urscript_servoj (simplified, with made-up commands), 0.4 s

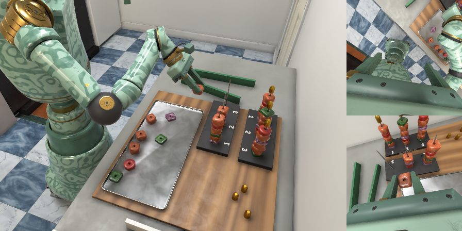R joints 51 42 -49 114 59 -122 -63, 553 -285 988, 62 -33 -71, -48 -88 -1, 33. L joints 132 1 -87 88 164 -115 127, 342 -67 1237, 0 0 -100, 0 -100 0, 110. Torso joints 346. Base. Camera 340 -984 1539, 12 71 -69, 98 -17 0
right: servoj([0.8885, 0.7281, -0.8631, 1.9951, 1.0373, -2.1355, -1.1057])
right: rq_move(178)
left: servoj([2.3075, 0.0210, -1.5261, 1.5385, 2.8612, -2.0070, 2.2195])
left: rq_move(0)
set_torso([0.346])
set_base([0.000, 0.000, 0.0000])

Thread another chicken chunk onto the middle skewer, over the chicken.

right: servoj([1.0307, 0.7419, -0.8183, 1.7631, 1.0375, -1.9605, -1.3570])
right: rq_move(182)
set_base([0.000, 0.000, 0.0001])
